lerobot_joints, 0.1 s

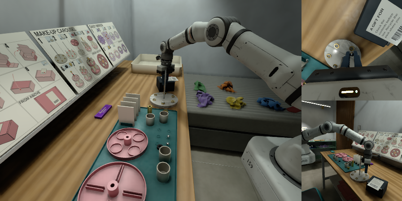R joints 60 64 50 0 67 -11, 428 -630 96, 0 1 -100, -75 -66 -1, 12. Torso joints 502. Camera 468 288 483, 5 -87 -50, -100 -7 2
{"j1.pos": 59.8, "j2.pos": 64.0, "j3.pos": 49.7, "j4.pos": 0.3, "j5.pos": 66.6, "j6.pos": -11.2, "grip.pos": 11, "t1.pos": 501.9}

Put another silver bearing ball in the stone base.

{"j1.pos": 59.9, "j2.pos": 65.3, "j3.pos": 52.4, "j4.pos": 0.2, "j5.pos": 62.1, "j6.pos": -10.1, "grip.pos": 0, "t1.pos": 502.0}
